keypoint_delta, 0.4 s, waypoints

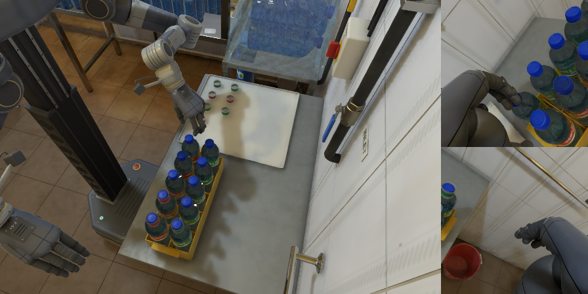R -346 638 181, 0 100 0, 92 0 -40, 96, tips 15 -12 123, 21 106 124, 4 106 125, -13 107 122, -28 104 102. L -103 738 583, 0 100 -1, -75 1 67, 50, tips 15 -14 124, 24 -79 125, 7 -79 126, -10 -40 66, -21 -39 59. Base. Camera 995, -1 83 56, 100 1 0

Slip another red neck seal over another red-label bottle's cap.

R500500501500500499500500499 L512545639484500488513501515t500500500i500500500m500500500r500499500l500500500 B500500500
